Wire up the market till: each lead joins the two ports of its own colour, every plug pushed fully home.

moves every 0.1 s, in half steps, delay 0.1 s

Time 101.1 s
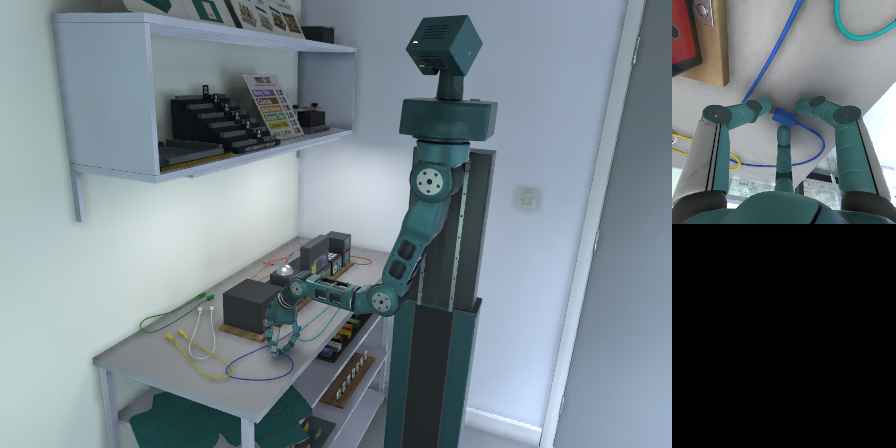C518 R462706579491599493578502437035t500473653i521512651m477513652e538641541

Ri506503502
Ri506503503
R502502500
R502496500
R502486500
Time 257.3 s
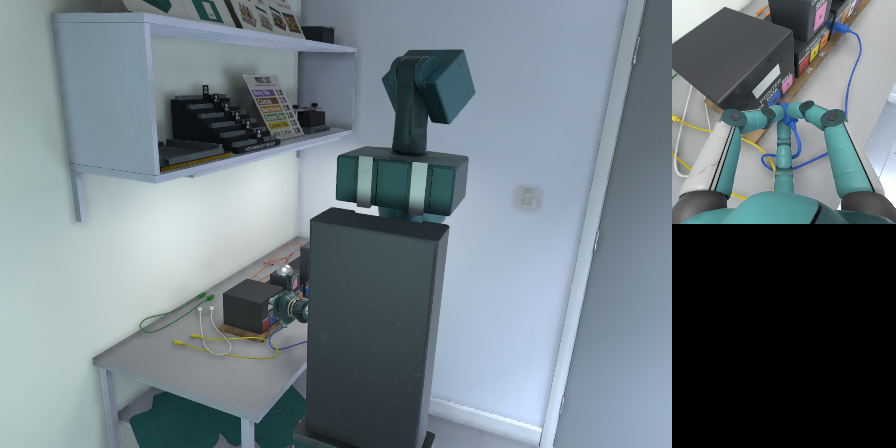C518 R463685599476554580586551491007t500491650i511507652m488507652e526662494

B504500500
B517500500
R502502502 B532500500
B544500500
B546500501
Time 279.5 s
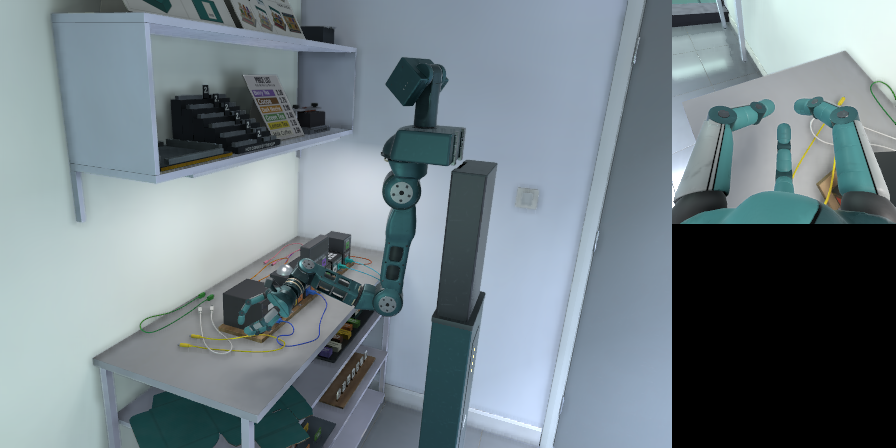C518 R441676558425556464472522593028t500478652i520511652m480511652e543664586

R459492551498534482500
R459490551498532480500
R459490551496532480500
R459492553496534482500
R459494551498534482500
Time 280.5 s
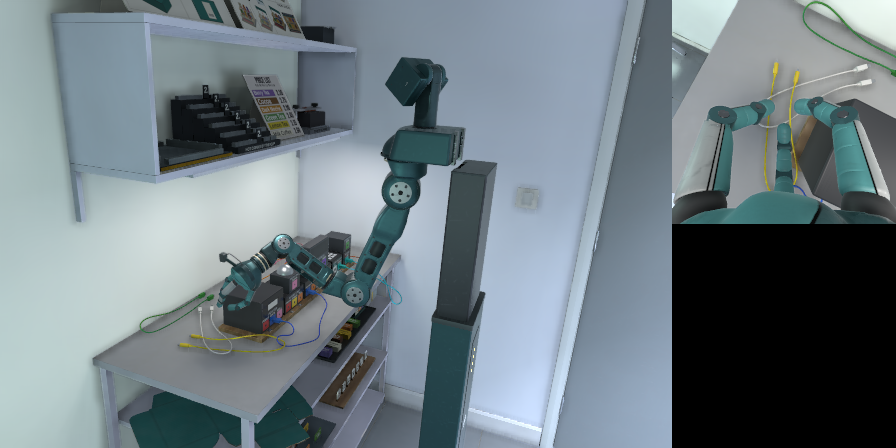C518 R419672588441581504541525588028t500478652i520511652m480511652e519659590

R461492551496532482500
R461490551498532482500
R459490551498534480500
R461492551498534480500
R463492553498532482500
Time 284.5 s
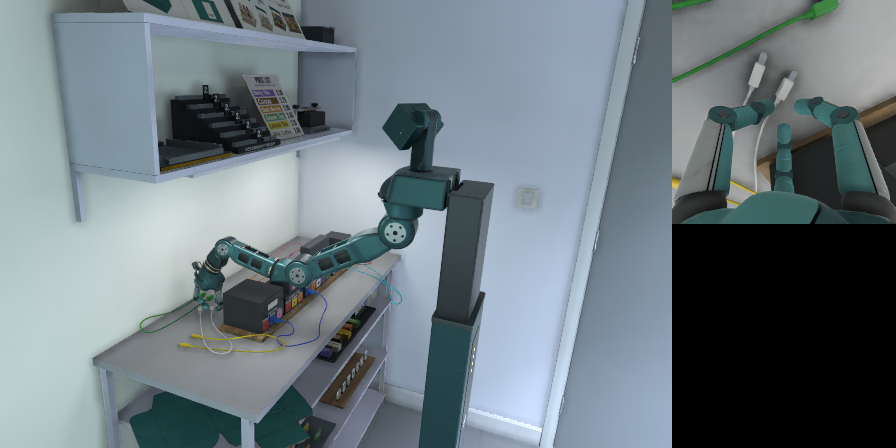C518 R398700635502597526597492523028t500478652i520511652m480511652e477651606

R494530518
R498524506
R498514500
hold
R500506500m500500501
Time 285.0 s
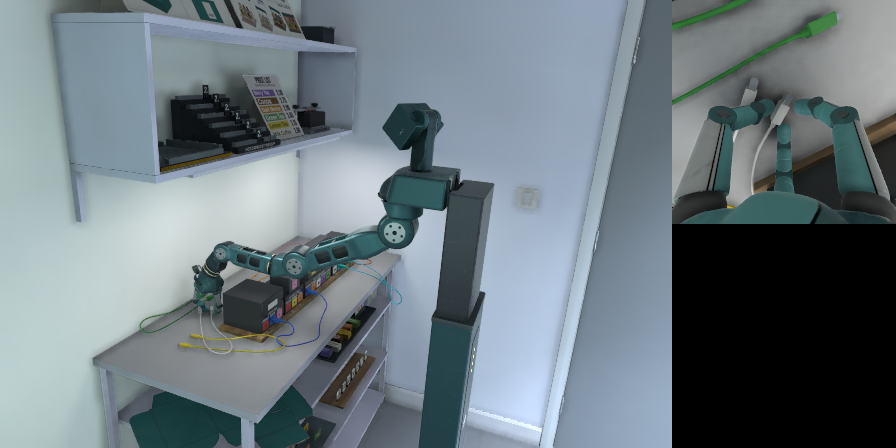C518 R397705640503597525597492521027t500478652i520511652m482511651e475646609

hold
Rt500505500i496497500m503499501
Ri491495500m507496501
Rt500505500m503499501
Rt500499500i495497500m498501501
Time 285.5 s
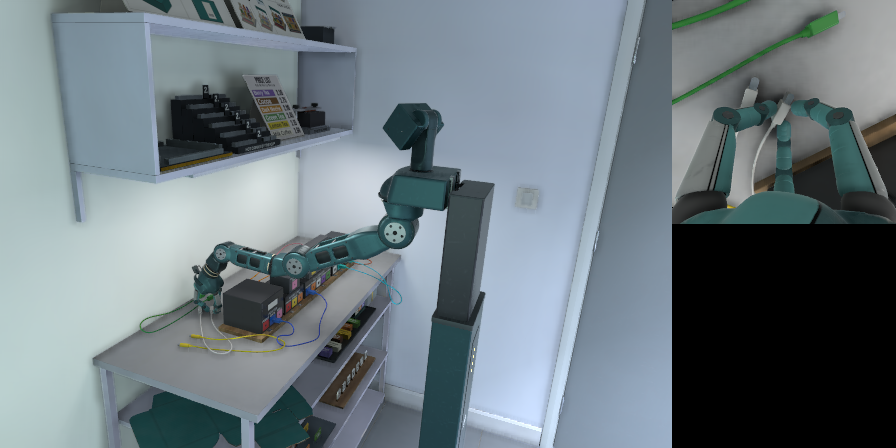C518 R397706640503597525597492521018t500482653i515509653m486508652e475646609

Rt500503499i498499499m502499499
Rt500507497i495497497m507496497
Rt500510496i492495495m511493495
Ri492495495
Rm507495496
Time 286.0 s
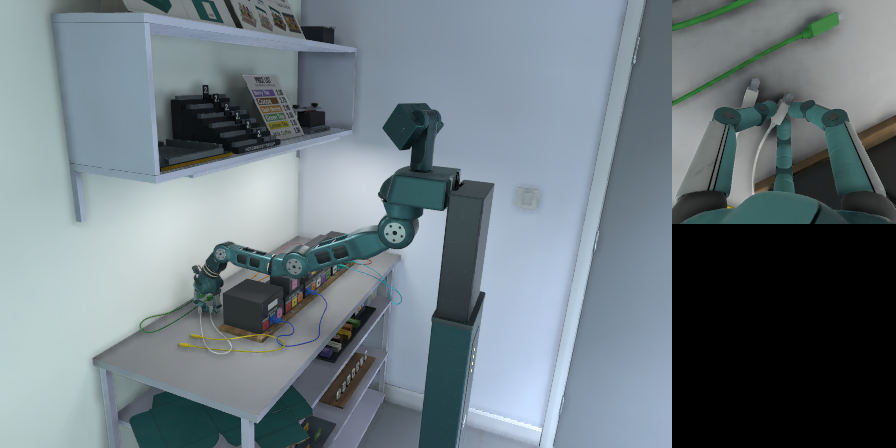C518 R396706640502597525597492521013t500482652i512507652m488507651e475646609

Rm506496496
R500506500i494496497m505496497
Ri495496497m505495497
Ri492496495m507496496
hold
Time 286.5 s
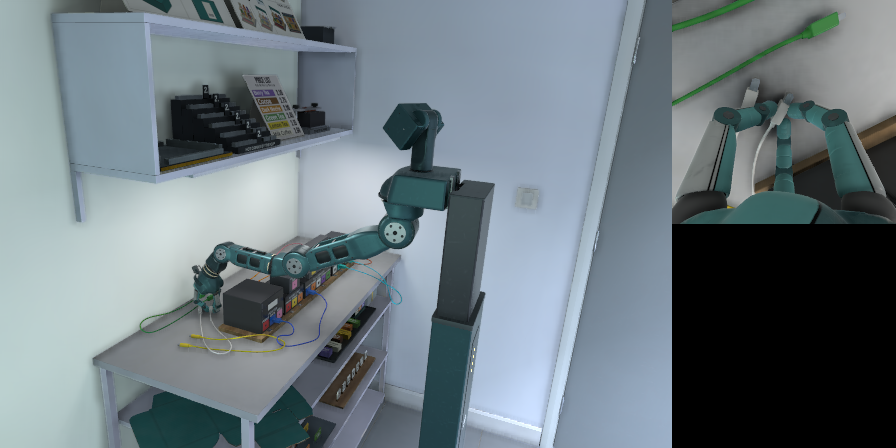C518 R396706640502597525597492521012t500482652i511506651m489506651e475646609

hold
hold
R500502500
R500496500
R500486500
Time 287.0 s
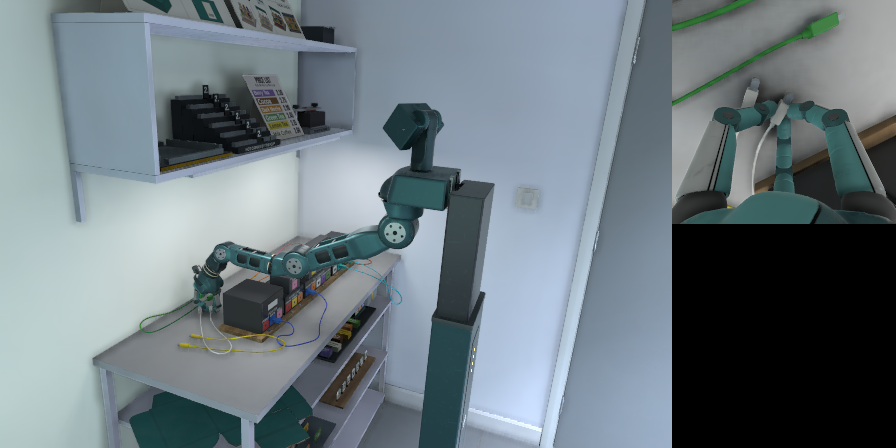C518 R396706640503597525597492521012t500482653i511506650m489506650e475646609

R500476500
R502460498i494496497
R500444500
R500450500
R500474500
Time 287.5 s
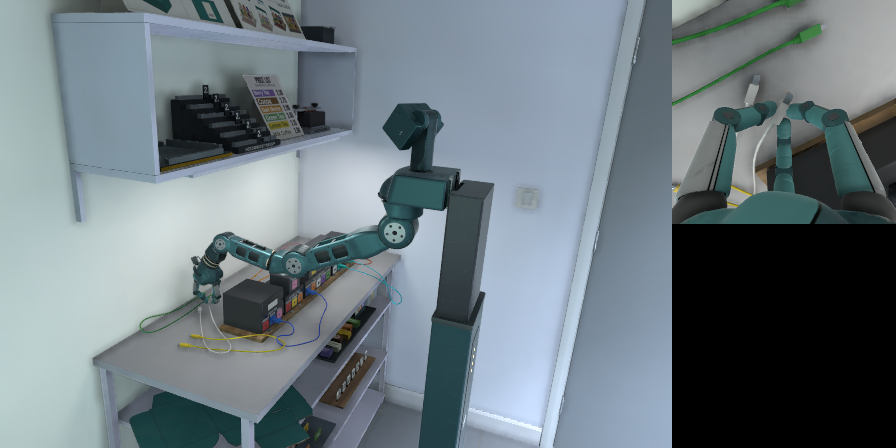C518 R396695640502597525597492521011t500482653i510506650m489506650e475646609

hold
hold
R500456498512490504500
R502410498524480508500
R504396496526476510500
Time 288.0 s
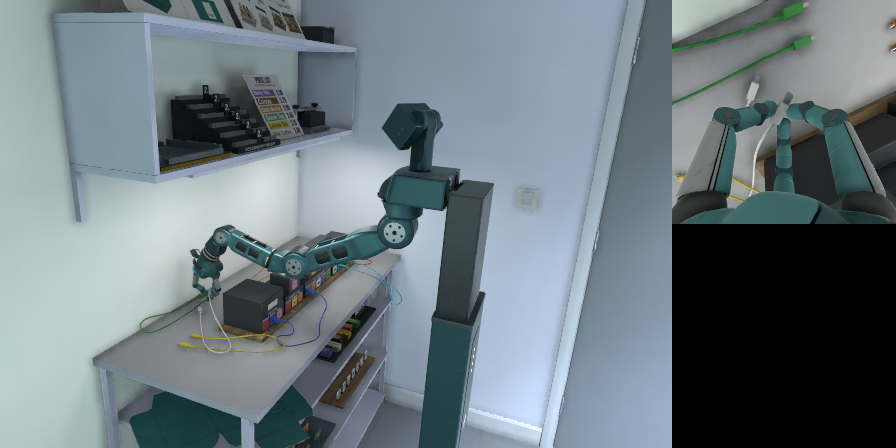C518 R396687640499595531596493526011t500482653i510506650m489506650e475646608

R506398502528474510500
R510402510528476508500
R514406520528476508500
R520412530526476510500
R527420540526476510500t500510495i495496497m505495497
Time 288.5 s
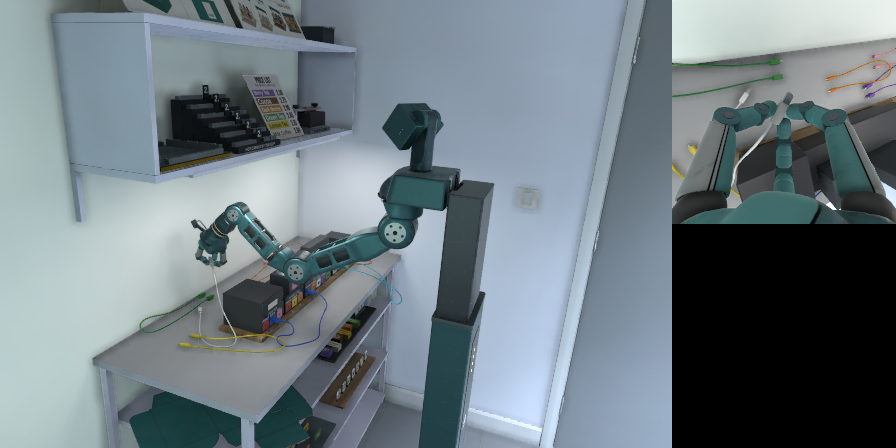C518 R398659643480583553588493546011t500482653i510506650m489506650e476650606

R535430553528478510500
R543438561528478510500i495496497m505495497
R551446563528478510500i495496497m505495497
R559452559528478510500i495496497m505495497
R569454549528478510500t500510496i493496497
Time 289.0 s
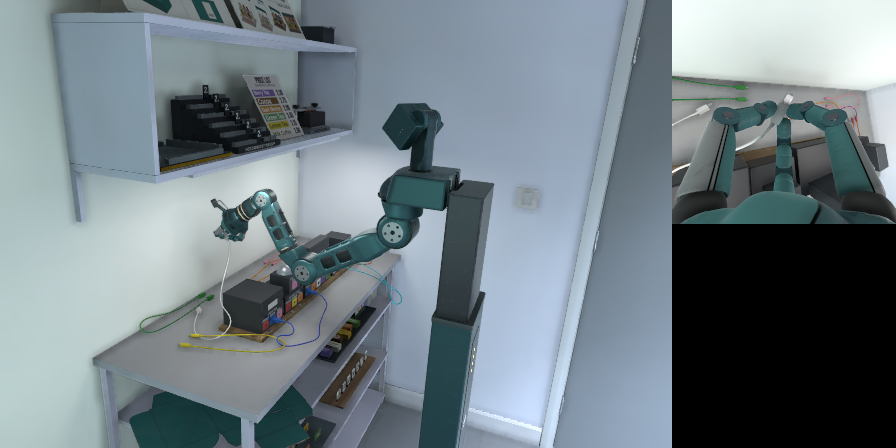C518 R411639660456561566576486563011t500482652i510506650m490506650e484656617

R577456539528478510500
R584458523528478510500
R586458511528478510500
R586456499530478510500
R586454489528478510500
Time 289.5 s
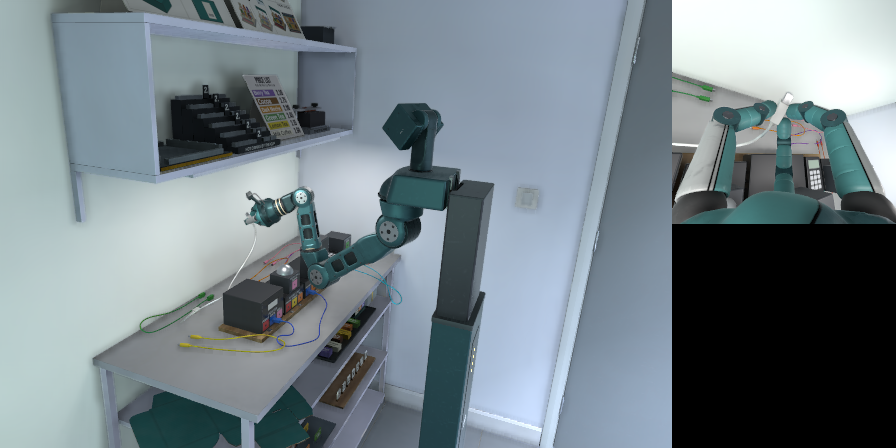C518 R431628666438539568564476573011t500481653i510506651m490506650e495662625

R582450483528478510500
R574448481528480512500
R566442483528480512500
R560436485530480512500
R554424487530482512500
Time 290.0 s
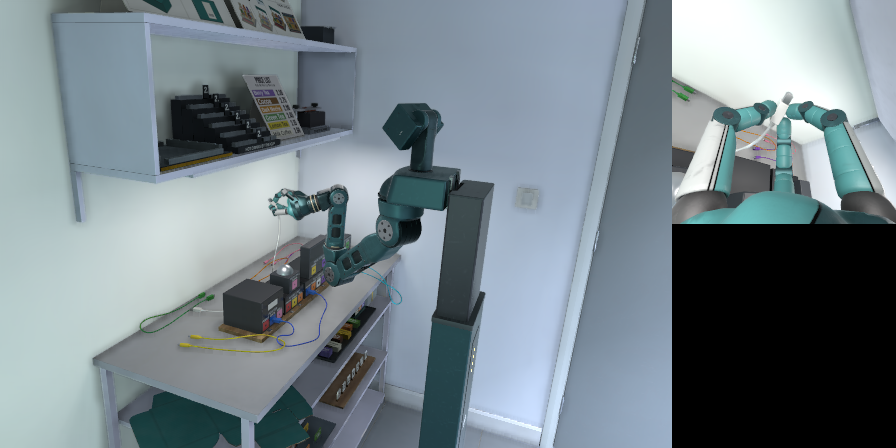C518 R452612661422513561553462576011t500481653i510506651m490506650e507665635

R548414489532484511500
R540406489534486509500
R532402489534490507500
R526400490536492507500
R520398492538492507500
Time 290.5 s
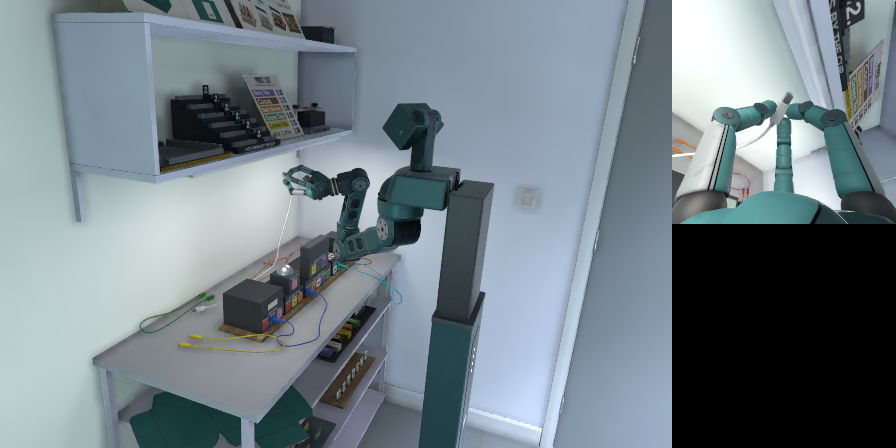C518 R463587658414488550547443567011t500481653i510506651m490506650e514650652

R516394494538494505500
R512394496536496505500
R508394498538498505500
R504392500538498503500
R502392500538498503500
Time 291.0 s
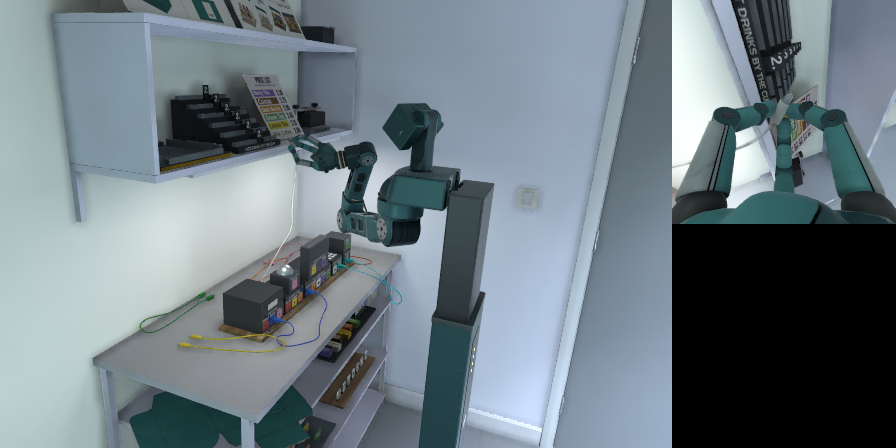C518 R467557656413468538547424545011t500481653i510506651m490506650e516626663

R504392500538498503500
R504392502538500503500
R502392502538500501500
R502392500538500501500
R502392500538502503500
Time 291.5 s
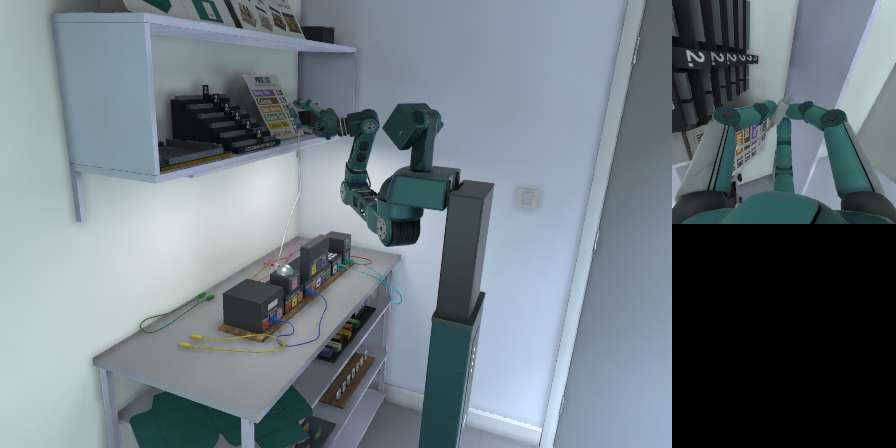C518 R467527656413457523547413516011t500481653i510506651m490506650e518601666

R502392500538502503500
R502400500536502501500
R502438498524502500500
R502480498
hold
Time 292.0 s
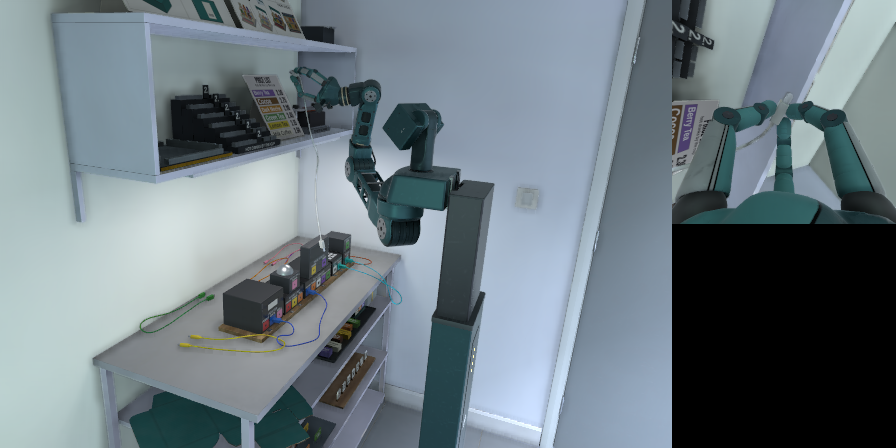C518 R468503656413452510547413490011t500481653i510506651m490506650e521580662

hold
hold
hold
hold
hold
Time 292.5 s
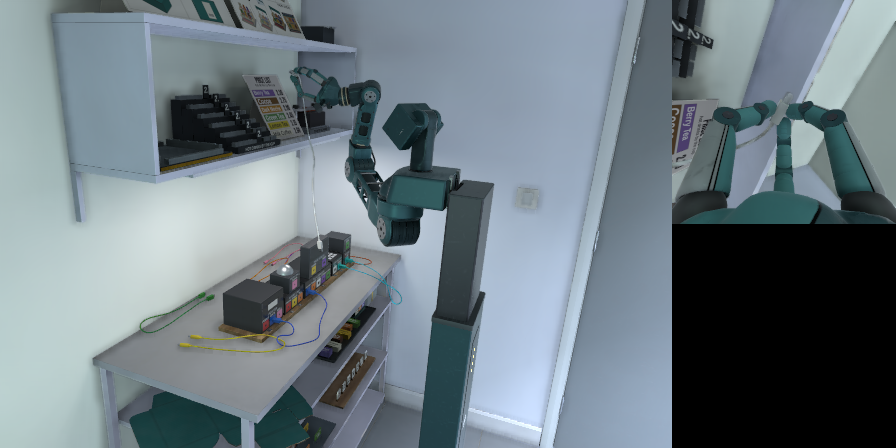C518 R468504656413451510548413490011t500481653i510506651m490506650e521580662

hold
hold
hold
B498500500
B488500500
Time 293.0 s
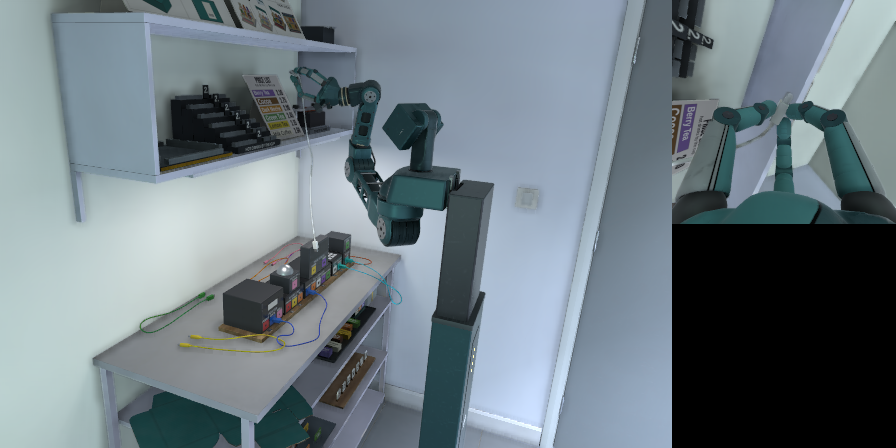C518 R468504656413451511548413490011t500481653i510506651m490506650e521580662

B474500500
B466500501
B470500501
B483500500
B496500502
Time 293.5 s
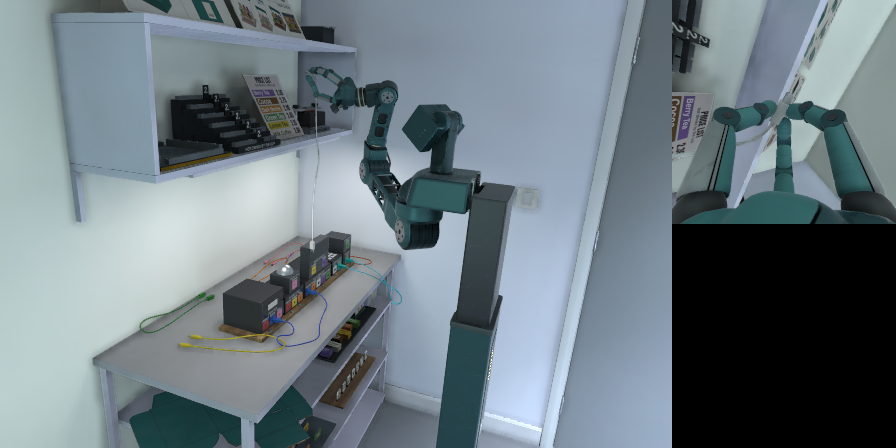C518 R483503649414451510548413490011t500481653i510506651m490506650e533580657

B502500508
B502500516
B501500523
B500500529
B499500535
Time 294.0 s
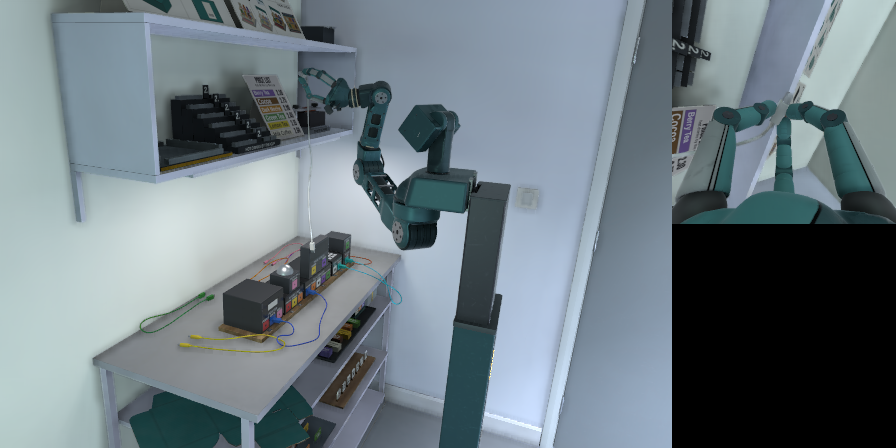C518 R475504645413451506548413493011t500481653i510506651m490506650e530580655

R496500498 B499500541
B500500547
R492502502500498500500 B501500553
R500500498 B500500558
B500500563
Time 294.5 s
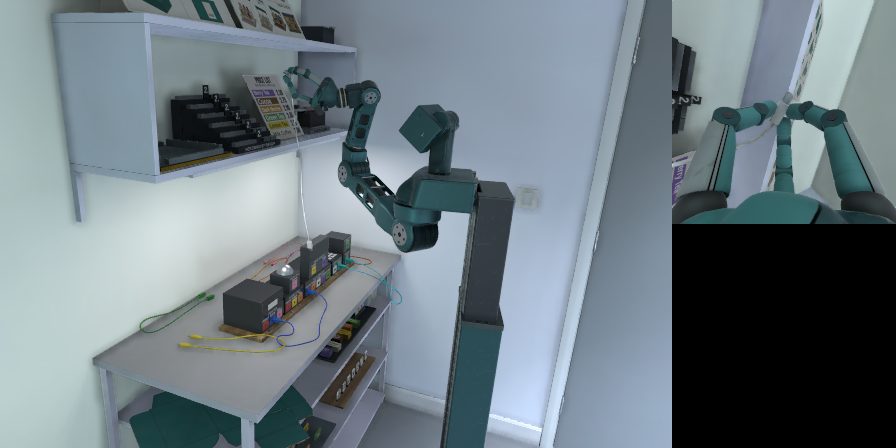C518 R462504623414451488549413503011t500481653i510506651m490506650e513581643

B500500567
B500500571
B500500574
B500500577
B500500579
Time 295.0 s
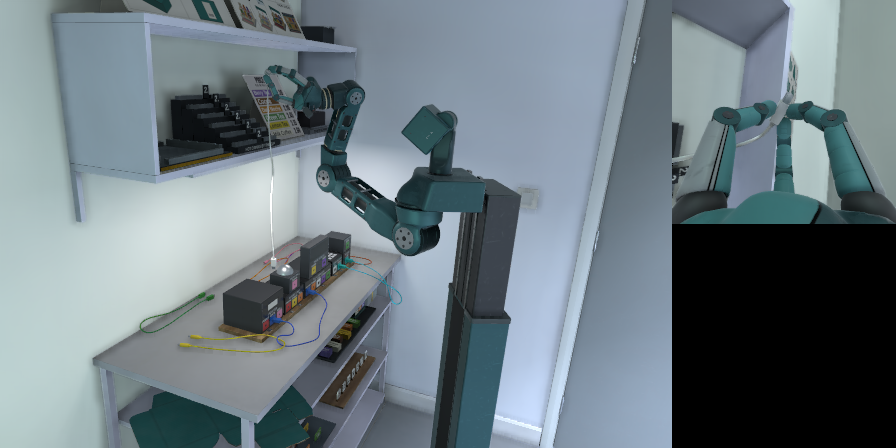C518 R454504593419451467547413515011t500481653i510506651m490506650e499581627

B500500581
B500500582
R500500498 B500500583
B500500583
B500500584
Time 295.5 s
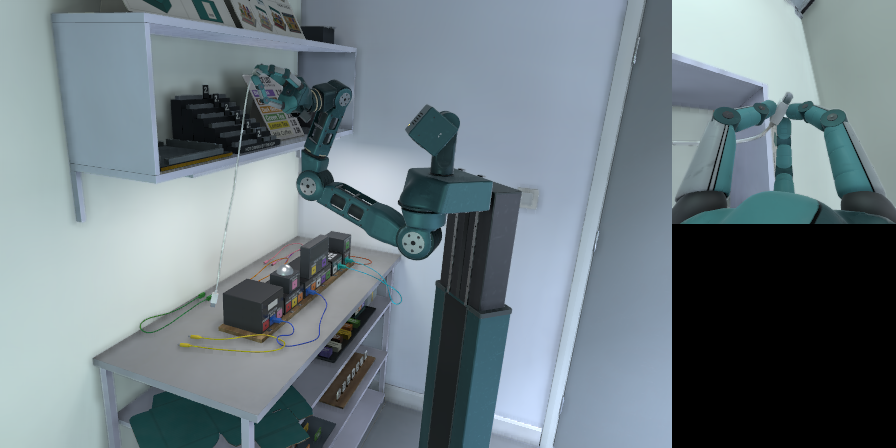C518 R453504554433451444540413529011t500481653i510506651m490506650e486581600

B500500583
B500500581
B500500578
B500500575
B500500572
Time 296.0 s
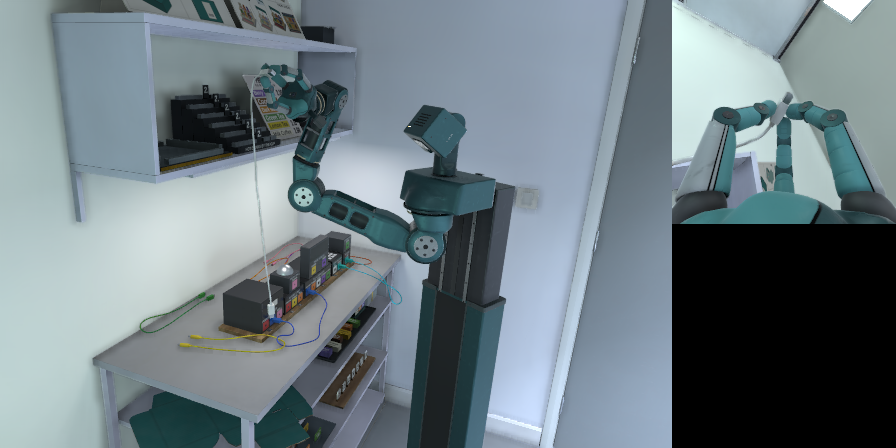C518 R465504516454451426529413539011t500481653i510506651m490506650e482581570

B500500569
B500500565
B500500560
R500498502 B500500554
B500500549
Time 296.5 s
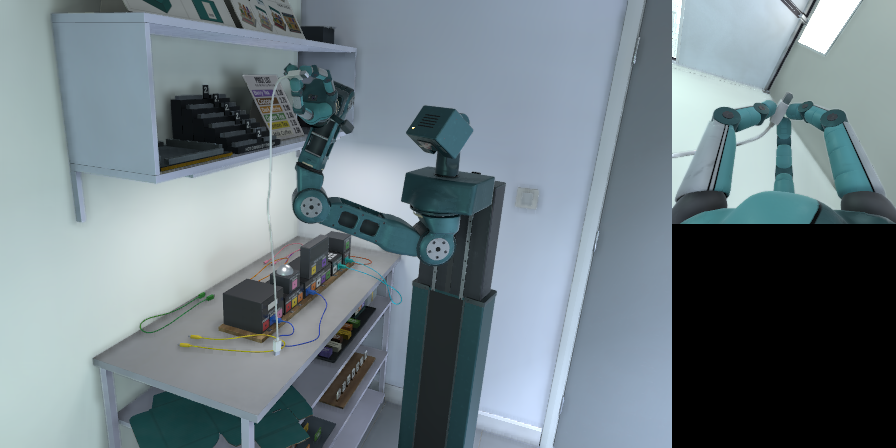C518 R482504490474451417518413545011t500481653i510506651m490506650e485581546

B500500544
R500500502 B500500538
B500500531
B500500525
B500500518
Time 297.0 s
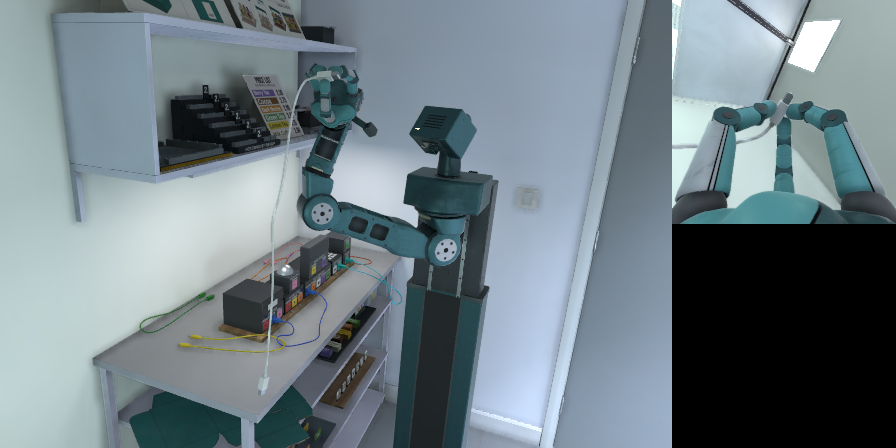C518 R496504476487451414511413548011t500481653i510506651m490506650e491581530

R498500502 B500500511
B500500505
B496500501
Ri494495496 B489500499
B481500499
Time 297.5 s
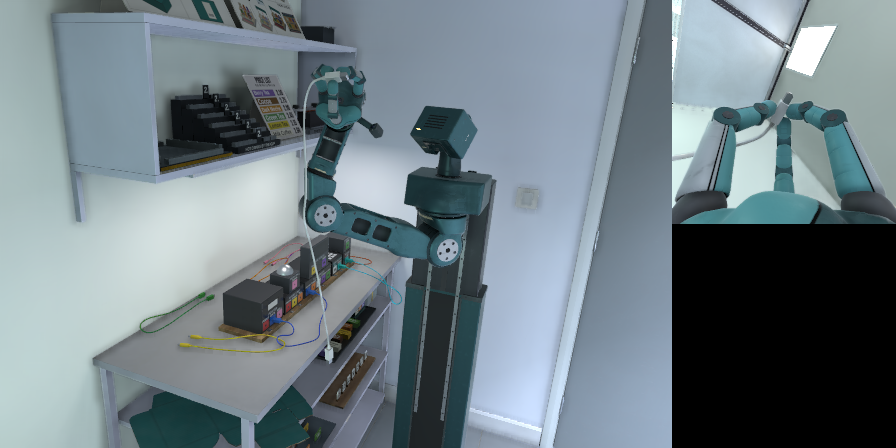C518 R498504475489451413510413548011t500481653i510506651m490506650e492581529

B472500500
B464500500
B457500500
B452500500
Ri494495496 B446500500
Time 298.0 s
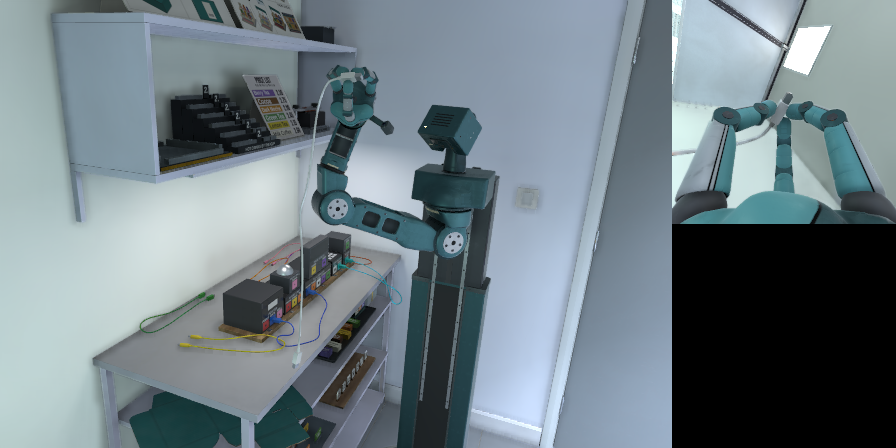C518 R507504495489451413510413548011t500481653i510506651m490506650e502581549

Ri494495496 B441500499
Ri495495496 B436500499
B433500500
R504498506500502500500 B432500500
B431500500
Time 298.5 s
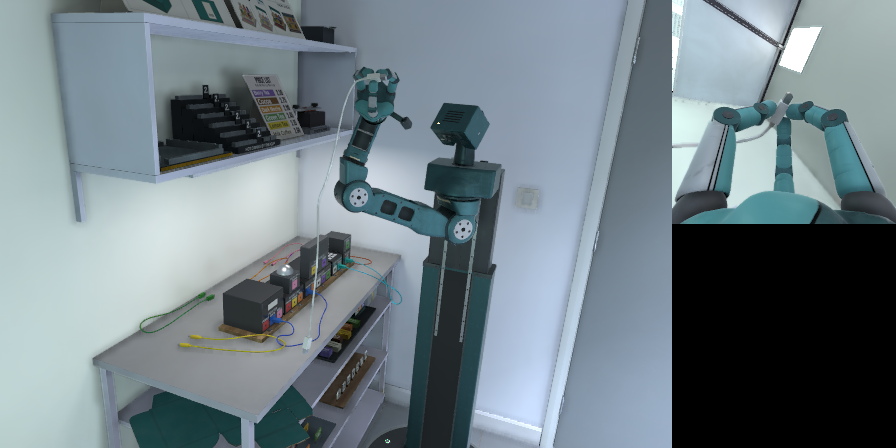C518 R521504524489451413510413548011t500481653i510506650m490506650e513581574

Ri495495496 B430500500
Ri495495496 B432500500
Ri495495496 B434500499
Ri495495497 B437500499
Ri495495497 B441500500
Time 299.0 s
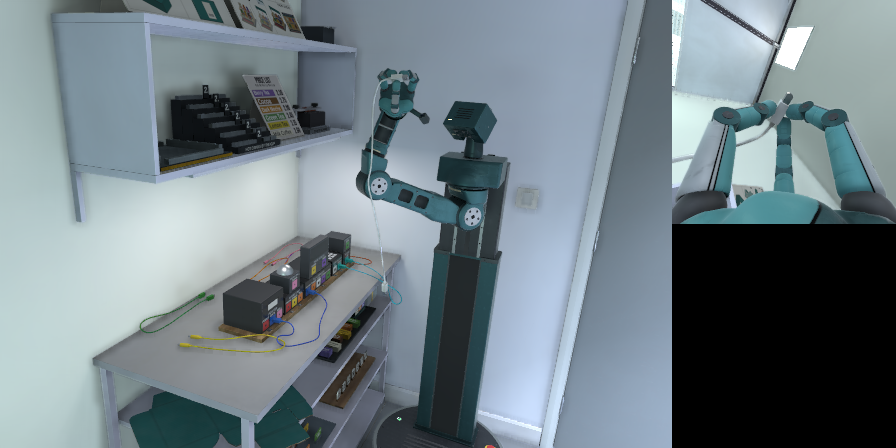C518 R537503558488451414511413548011t500481653i510506650m490506650e529580608

Ri495495497 B446500500
Ri495495497 B452500500
Ri495495497 B458500500
Ri495495497 B465500500
Ri495495497 B473500500
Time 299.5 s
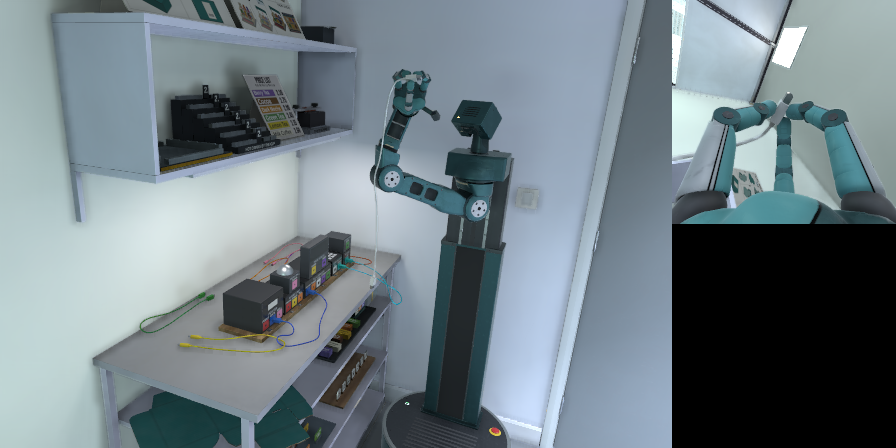C518 R549503583488451414511413548011t500481653i510506650m490506650e542580634

Ri495495497 B481500500
R496502492i495495497 B489500500
Ri495495497 B496500498
Ri495495497 B500500491
Ri495495497 B501500480
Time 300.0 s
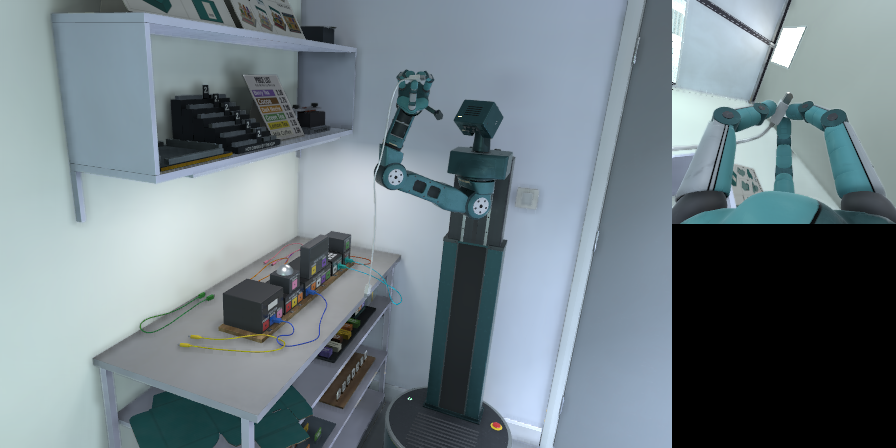C518 R551503590488451414511413548011t500481653i510506650m490506650e546580643

Rt500511495i495495497 B501500469
Ri495495497 B500500458
R498498506i495495497 B500500449
Ri495495497 B500500441
Ri495495497 B500500434
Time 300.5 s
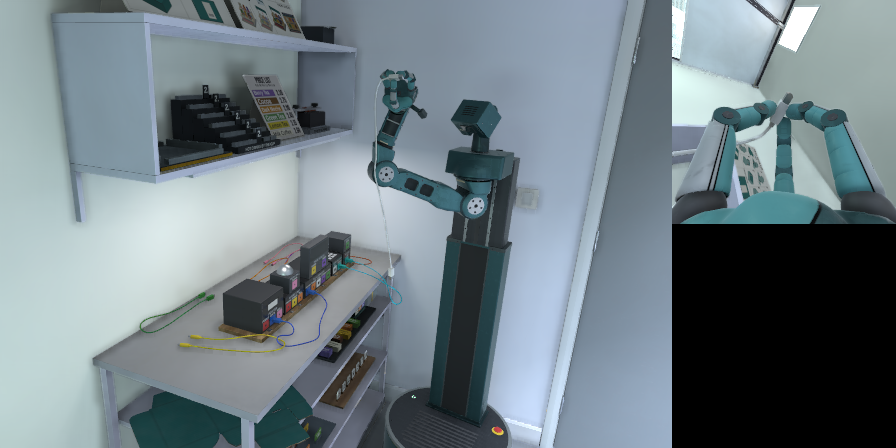C518 R535503605473451417519413545010t500481653i510506650m490506650e539580659

R500502500i495495497 B500500428
Ri495495497 B500500425
Ri495495497m505496497 B500500423
Ri495495497m505496497 B500500423
Ri495495497m505496497 B500500424
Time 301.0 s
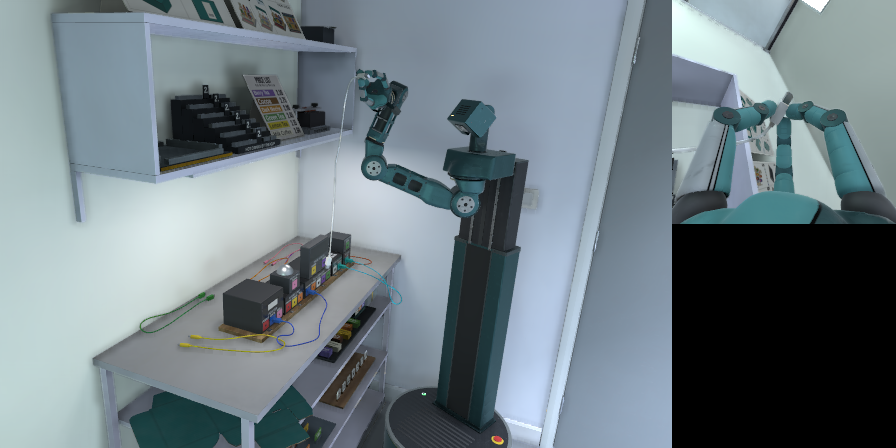C518 R518504632452451427530413539010t500481653i510506650m490506650e536581681

Ri496495497m505496497 B500500428
Ri496495497m505496497 B500500433
Ri496495497m505496497 B500500439
Ri496495497m505496497 B499500447
Ri496495497m505496497 B499500456
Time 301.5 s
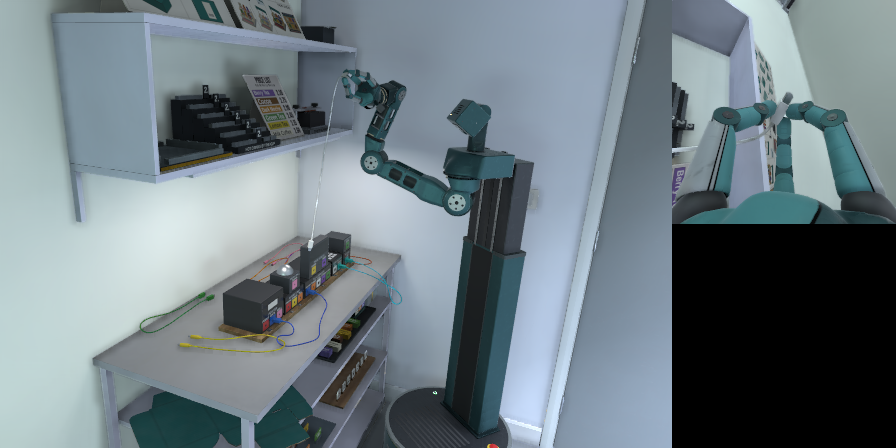C518 R508504664435451441539413530010t500481653i510506650m490506650e538581706

R502498498i496495497m505496497 B500500467
R500498496i496495497m505496497 B501500477
R498500494i496495497m505496497 B500500489
Ri496495497m505496497
Ri496495497m505496497
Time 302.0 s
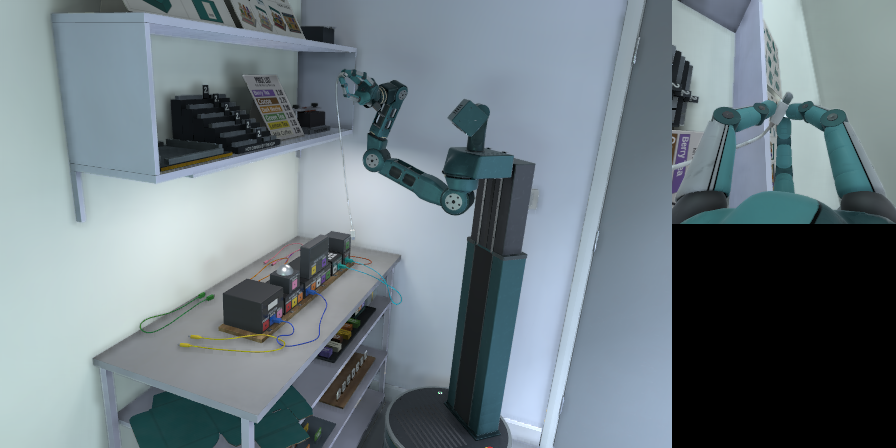C518 R506504675430451448541413526010t500481653i510506650m490506650e541580717

Ri496495497m505496497
Ri496495497m505496497
Ri496495497m505496497
Ri496495497m505496497
Ri496495497m505496497
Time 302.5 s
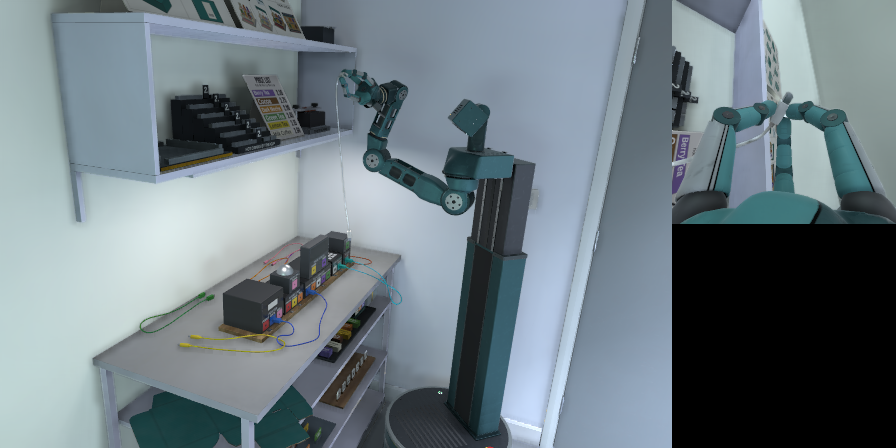C518 R506504675430451448541413526010t500481653i510506650m490506650e541580717

Ri496495497m505496497
Ri496495497m505496497
Ri496495497m505496497
Ri496495497m505496497
R500508500i496495497m505496497e500508500
